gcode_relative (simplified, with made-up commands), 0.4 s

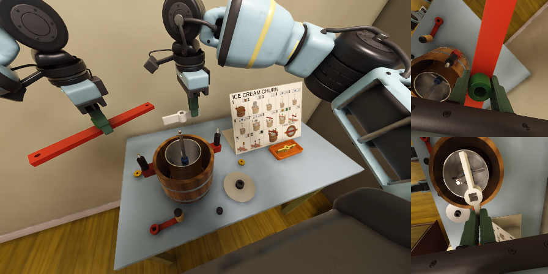R 535 -93 316, 0 -1 -100, 100 10 0, 5. L 543 147 315, 0 0 -100, 86 52 0, 32. Base. Head -18 45. Camera 201 -24 548, 67 -21 -71, -30 -95 0

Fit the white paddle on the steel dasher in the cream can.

T1 G91 G1 X-21.2 Y13.2 Z-6.3 A-0.1 B0.0 C0.7 S4.3
T2 G91 G1 X0.0 Y0.0 Z0.0 A0.0 B0.0 C0.0 S0.2
